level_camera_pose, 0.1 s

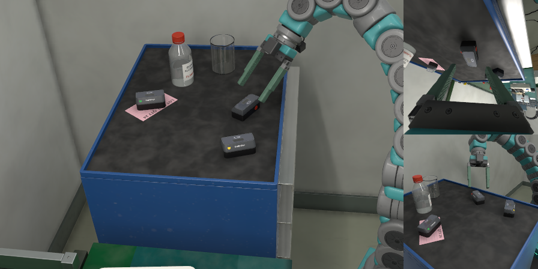R 77 766 1169, -58 76 -30, 57 11 -81, 73. Camera 1686, -4 61 79, 100 7 0
R519692542442576470557511419073

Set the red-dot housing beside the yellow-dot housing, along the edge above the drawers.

R525686543439574472557517420073
